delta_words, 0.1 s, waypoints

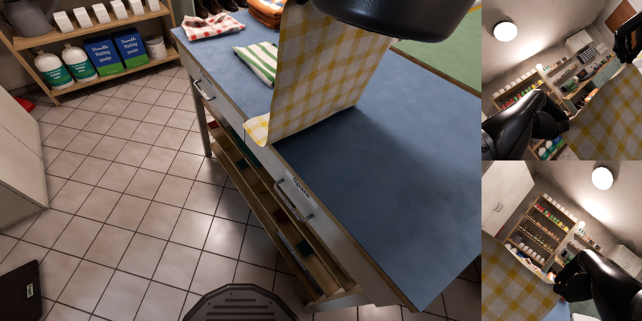R 311 105 478, -39 77 50, -47 -64 61, 0, tips 15 36 125, 21 51 126, 4 51 125, -12 47 122, -27 49 110. L 78 105 339, -3 77 64, 4 64 -77, 0, tips 14 -39 126, 21 -50 125, 3 -50 125, -12 -46 121, -28 -49 109. Base. Head 0 49. Camera 1307, 0 81 58, 100 0 0

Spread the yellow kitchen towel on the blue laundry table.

R right 20 down 41 near 34 tipaway 0 open 1t501518493i499490496m500496498l500500500 L right 20 down 41 near 33 tipaway 0t502482494i499509496m500504498r500500500l500499500 B500500501 E500499
